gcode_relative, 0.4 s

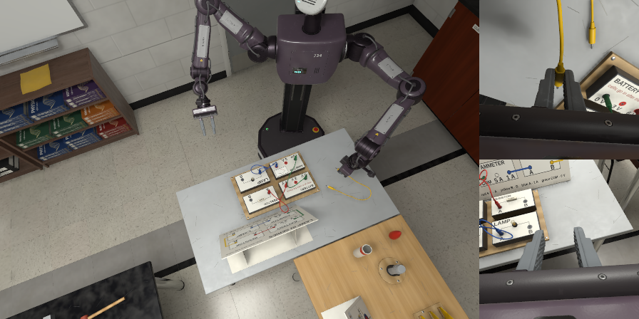R 419 -451 287, 79 20 -57, 24 -97 0, 36. L 522 188 123, -14 -18 -97, 78 -63 1, 11. Base. Camera 1094 -164 1437, -42 -10 -90, -7 99 -8

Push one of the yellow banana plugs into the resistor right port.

T1 G91 G1 X0.1 Y-0.1 Z0.0
T2 G91 G1 X-1.1 Y-1.6 Z90.3 A7.2 B-6.0 C-12.9 S0.0
